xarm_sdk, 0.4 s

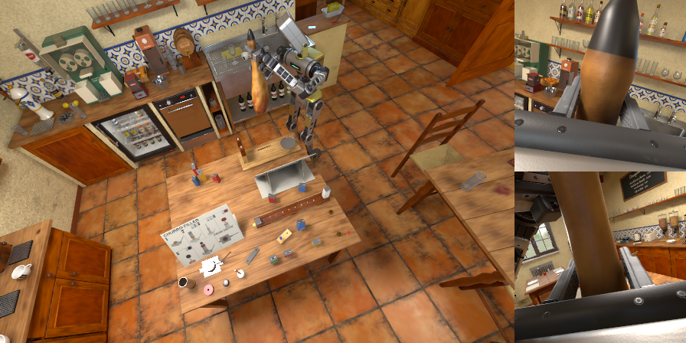R 486 11 592, 78 59 22, 60 -80 -3, 54. L 476 -20 724, 3 -98 18, -100 -3 0, 47. Base. Camera 1194 1187 1421, -23 -50 -83, -79 59 -14
right.set_servo_cartesian([485.9, 11.3, 592.2, -6.8, -77.3, -136.1])
right.set_gripper_position(420)
left.set_servo_cartesian([476.0, -19.9, 724.4, 0.0, -79.4, 91.8])
left.set_gripper_position(364)
base.move(0.0, 0.0, 0.0)

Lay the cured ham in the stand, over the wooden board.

right.set_servo_cartesian([480.4, 12.5, 600.1, -5.3, -76.7, -137.5])
right.set_gripper_position(345)
left.set_servo_cartesian([470.1, -19.9, 732.3, -0.8, -79.1, 92.6])
left.set_gripper_position(284)
base.move(13.1, 1.5, 14.2)
